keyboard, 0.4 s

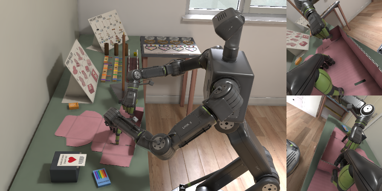R -18 936 1441, 7 100 -2, -26 -1 -96, 0, tips 15 38 105, 19 52 107, 6 45 62, -10 43 56, -22 42 51. L -88 959 1274, 0 100 1, -5 1 -100, 79, tips 14 -1 124, 21 -93 125, 5 -96 124, -12 -91 122, -28 -92 108. Base. Camera 1755, 2 49 87, 100 -4 0

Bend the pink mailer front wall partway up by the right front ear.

R> d31 r27 s5 i2 j7 thumb -3 -10 7 index -3 9 8
